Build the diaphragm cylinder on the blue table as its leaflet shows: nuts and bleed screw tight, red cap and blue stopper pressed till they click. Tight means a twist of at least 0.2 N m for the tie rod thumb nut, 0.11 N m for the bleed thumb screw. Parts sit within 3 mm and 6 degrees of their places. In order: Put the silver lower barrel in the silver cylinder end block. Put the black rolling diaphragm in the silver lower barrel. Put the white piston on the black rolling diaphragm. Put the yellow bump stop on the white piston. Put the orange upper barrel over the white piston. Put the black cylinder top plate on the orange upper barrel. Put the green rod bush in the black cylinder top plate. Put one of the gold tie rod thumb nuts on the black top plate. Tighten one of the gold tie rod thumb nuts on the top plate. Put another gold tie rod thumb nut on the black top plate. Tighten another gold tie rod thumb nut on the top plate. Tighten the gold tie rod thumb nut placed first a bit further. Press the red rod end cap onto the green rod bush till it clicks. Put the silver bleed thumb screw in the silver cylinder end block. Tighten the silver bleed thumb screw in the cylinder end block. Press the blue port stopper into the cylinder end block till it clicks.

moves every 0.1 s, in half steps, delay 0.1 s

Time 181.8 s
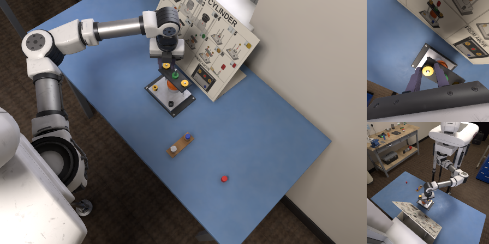C567 R504728399500600500599500511032e416680378

R500500500500388498500e496494498
R500500498500388500500
R500500498498388500500
R500500500498388500500
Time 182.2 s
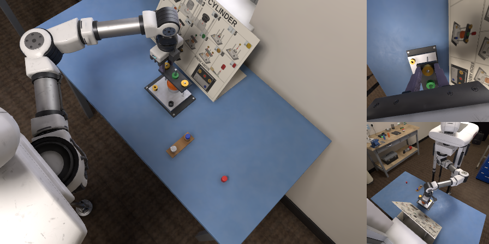C567 R504728399500600500562500579032e416678377

R500500502500388500500
R502500500500390500500
R500500498500390498500
R500500500500388498500
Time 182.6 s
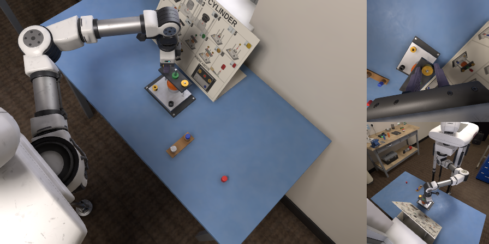C567 R504728399499600500487500599032e416674377

R500500500500388500500
R500500500498388500500
R500500500498388500500e502488498
R500500500500388500500
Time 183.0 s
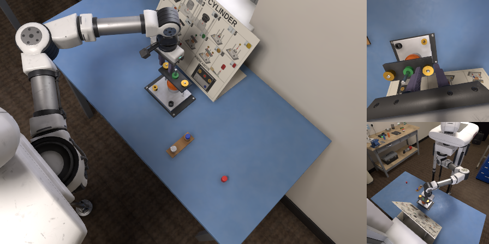C567 R504728399500600500420500560032e416670376

R502500500500388500500
R500500500500388498500
R500500500500388498500
R500500500500396500487
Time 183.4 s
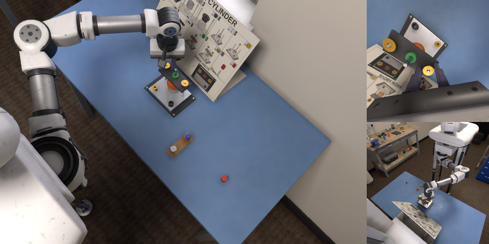C567 R504728399500600500401500485032e416667375

R500500498498426500500
R500500500498460500500
R500500500500484500500
hold
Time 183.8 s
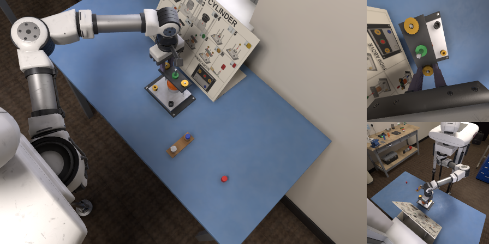C567 R504728399500600500423500436024e416663374

hold
hold
hold
R500498500500544500500
R500498502500588500500
